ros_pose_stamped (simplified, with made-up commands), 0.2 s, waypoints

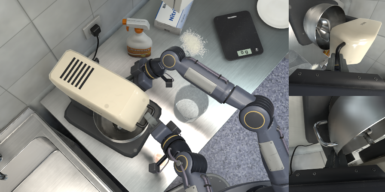R 673 135 188, 13 78 -61, -83 43 37, 11. L 503 114 295, 82 11 -56, 50 34 80, 11. Camera 321 227 1272, 25 -13 -96, -44 -90 0
right_pose: {position: {x: 0.6726, y: 0.1350, z: 0.1875}, orientation: {x: -0.398, y: 0.805, z: 0.356, w: 0.259}}
right_gripper: {position: 0.0108}
left_pose: {position: {x: 0.5027, y: 0.1136, z: 0.2952}, orientation: {x: 0.483, y: 0.739, z: 0.308, w: 0.355}}
left_gripper: {position: 0.0110}

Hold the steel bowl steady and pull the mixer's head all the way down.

right_pose: {position: {x: 0.6723, y: 0.1351, z: 0.1878}, orientation: {x: -0.396, y: 0.804, z: 0.360, w: 0.258}}
right_gripper: {position: 0.0084}
left_pose: {position: {x: 0.5024, y: 0.1141, z: 0.2871}, orientation: {x: 0.488, y: 0.742, z: 0.306, w: 0.342}}
left_gripper: {position: 0.0080}
